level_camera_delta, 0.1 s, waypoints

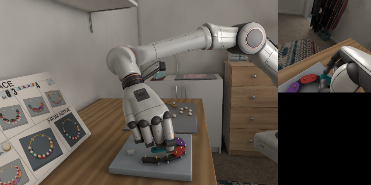R 55 277 513, 22 98 3, 22 -2 -97, 7, tips 24 45 155, 26 83 156, 9 64 89, -14 60 80, -31 60 72. Base. Camera 334, -1 22 98, 100 6 0

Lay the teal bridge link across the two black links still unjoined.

R500506494499498500493t502507497i501494497m500500500r500500500l501499500 B500501500
